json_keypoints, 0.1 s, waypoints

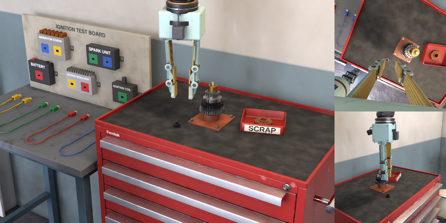R 669 -362 121, 1 -1 -100, 34 -94 1, 40. Camera -540 -1106 693, 76 50 -41, 55 -84 -1
{"arm": {"points": [667.9, -361.0, 240.5, 659.0, -333.8, 120.2, 679.2, -390.1, 120.8]}}

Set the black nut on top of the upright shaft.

{"arm": {"points": [653.3, -350.6, 173.4, 641.3, -323.6, 53.3, 665.3, -378.4, 53.5]}}
